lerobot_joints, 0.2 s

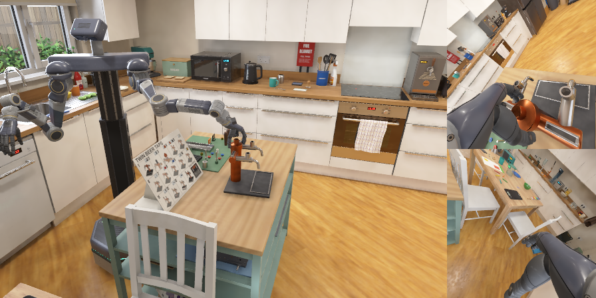R joints 95 24 -43 123 46 -105 -24, 330 -404 256, 0 0 -100, 100 0 0, 96, tips 15 -12 123, 21 106 124, 4 106 125, -13 107 122, -28 104 102. L joints 25 77 72 35 -100 -70 61, 464 689 233, 0 -1 -100, 41 -91 1, 73, tips 15 -2 124, 24 -91 125, 7 -91 125, -10 -41 66, -22 -39 60. Torso joints 687. Base. Camera 1889 331 877, -89 18 -42, 20 98 0
{"right_j1.pos": 95.0, "right_j2.pos": 24.2, "right_j3.pos": -43.3, "right_j4.pos": 122.5, "right_j5.pos": 46.1, "right_j6.pos": -105.4, "right_j7.pos": -23.7, "right_grip.pos": 100, "right_thumb_x.pos": 15.0, "right_thumb_y.pos": -12.0, "right_thumb_z.pos": 123.1, "right_index_x.pos": 21.1, "right_index_y.pos": 105.6, "right_index_z.pos": 124.2, "right_middle_x.pos": 4.0, "right_middle_y.pos": 106.3, "right_middle_z.pos": 125.3, "right_ring_x.pos": -12.5, "right_ring_y.pos": 106.7, "right_ring_z.pos": 121.6, "right_little_x.pos": -28.1, "right_little_y.pos": 104.3, "right_little_z.pos": 102.2, "left_j1.pos": 24.8, "left_j2.pos": 77.3, "left_j3.pos": 72.0, "left_j4.pos": 35.4, "left_j5.pos": -99.8, "left_j6.pos": -70.2, "left_j7.pos": 61.3, "left_grip.pos": 77, "left_thumb_x.pos": 15.3, "left_thumb_y.pos": -2.2, "left_thumb_z.pos": 124.4, "left_index_x.pos": 23.8, "left_index_y.pos": -90.8, "left_index_z.pos": 125.3, "left_middle_x.pos": 6.6, "left_middle_y.pos": -90.7, "left_middle_z.pos": 125.5, "left_ring_x.pos": -10.0, "left_ring_y.pos": -40.5, "left_ring_z.pos": 66.1, "left_little_x.pos": -21.6, "left_little_y.pos": -39.0, "left_little_z.pos": 59.5, "t1.pos": 687.5, "forward.pos": 0.0, "left.pos": 0.0, "turn_left.pos": 0.0}

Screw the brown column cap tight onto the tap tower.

{"right_j1.pos": 95.0, "right_j2.pos": 24.2, "right_j3.pos": -43.3, "right_j4.pos": 122.5, "right_j5.pos": 46.1, "right_j6.pos": -105.3, "right_j7.pos": -23.7, "right_grip.pos": 100, "right_thumb_x.pos": 14.9, "right_thumb_y.pos": -12.0, "right_thumb_z.pos": 123.1, "right_index_x.pos": 21.1, "right_index_y.pos": 105.6, "right_index_z.pos": 124.3, "right_middle_x.pos": 3.9, "right_middle_y.pos": 106.3, "right_middle_z.pos": 125.3, "right_ring_x.pos": -12.6, "right_ring_y.pos": 106.7, "right_ring_z.pos": 121.6, "right_little_x.pos": -28.2, "right_little_y.pos": 104.3, "right_little_z.pos": 102.2, "left_j1.pos": 24.8, "left_j2.pos": 77.3, "left_j3.pos": 72.1, "left_j4.pos": 35.5, "left_j5.pos": -99.7, "left_j6.pos": -70.1, "left_j7.pos": 61.2, "left_grip.pos": 67, "left_thumb_x.pos": 15.3, "left_thumb_y.pos": -7.2, "left_thumb_z.pos": 124.4, "left_index_x.pos": 23.8, "left_index_y.pos": -85.8, "left_index_z.pos": 125.3, "left_middle_x.pos": 6.6, "left_middle_y.pos": -85.7, "left_middle_z.pos": 125.5, "left_ring_x.pos": -10.0, "left_ring_y.pos": -40.6, "left_ring_z.pos": 65.8, "left_little_x.pos": -21.4, "left_little_y.pos": -38.9, "left_little_z.pos": 59.5, "t1.pos": 687.5, "forward.pos": -0.1, "left.pos": 0.0, "turn_left.pos": 0.0}
